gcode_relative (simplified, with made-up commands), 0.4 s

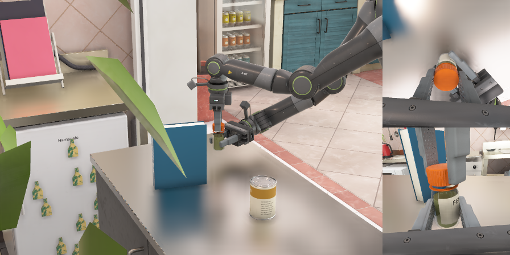R 653 98 935, 65 76 -9, 76 -65 0, 38. L 652 96 994, -1 -1 -100, 2 -100 1, 38. Camera 446 2073 1728, 14 -93 -35, -99 -15 -1

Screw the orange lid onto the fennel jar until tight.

T1 G91 G1 X-0.1 Y0.0 Z-0.3 A0.0 B0.0 C0.0 S28.5
T2 G91 G1 X0.0 Y-0.4 Z0.7 A-0.6 B-0.6 C-40.1 S28.3
